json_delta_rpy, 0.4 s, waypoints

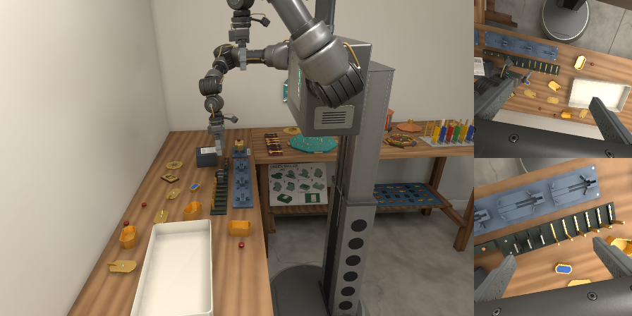R 424 -213 203, -9 15 -99, 5 99 14, 110. L 311 -60 599, 0 0 -100, 0 100 0, 110. Base. Camera 318 1044 762, 3 -90 -43, -100 -1 -4

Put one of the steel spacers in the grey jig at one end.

{"right": {"position": {"x": 18.9, "y": -13.3, "z": 6.2}, "rotation": {"roll": -8.3, "pitch": -4.9, "yaw": 3.2}}, "left": {"position": {"x": -0.2, "y": -0.4, "z": -0.3}}}
